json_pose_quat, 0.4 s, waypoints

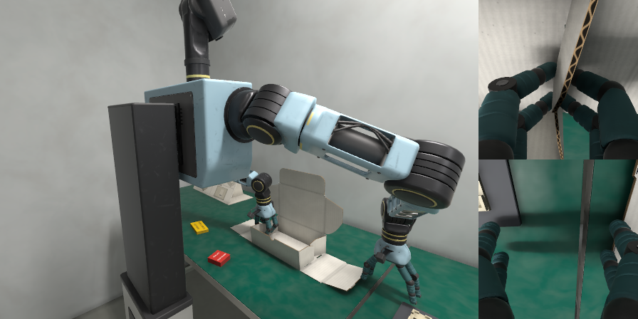R 427 -371 851, 0 1 -100, 2 100 1, 110, tips 19 -66 131, 19 60 133, -19 57 134, -19 -66 131. L 399 79 849, 15 0 -99, -1 100 0, 0, tips 18 5 129, 19 -7 131, -19 -6 130, -19 6 129. Base. Camera -298 -567 1337, 64 75 -19, 76 -65 -2
{"right": {"position": [0.427, -0.371, 0.851], "rotation": [0.002, 0.011, 1.000, 0.003], "gripper": 0.110, "thumb": [0.019, -0.066, 0.131], "index": [0.019, 0.060, 0.133], "middle": [-0.019, 0.057, 0.134], "ring": [-0.019, -0.066, 0.131]}, "left": {"position": [0.399, 0.079, 0.849], "rotation": [0.073, -0.005, 0.997, -0.002], "gripper": 0.000, "thumb": [0.018, 0.005, 0.129], "index": [0.019, -0.007, 0.131], "middle": [-0.019, -0.006, 0.130], "ring": [-0.019, 0.006, 0.129]}, "base": [0.000, 0.000, 0.000]}

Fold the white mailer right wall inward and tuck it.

{"right": {"position": [0.429, -0.348, 0.874], "rotation": [0.001, 0.007, 0.997, 0.077], "gripper": 0.112, "index": [0.019, 0.073, 0.128], "middle": [-0.019, 0.079, 0.125], "ring": [-0.019, -0.067, 0.131]}, "left": {"position": [0.400, 0.082, 0.835], "rotation": [0.063, -0.005, 0.998, 0.001], "thumb": [0.019, -0.016, 0.116], "index": [0.019, 0.026, 0.106], "middle": [-0.019, 0.029, 0.104], "ring": [-0.019, -0.028, 0.105]}}
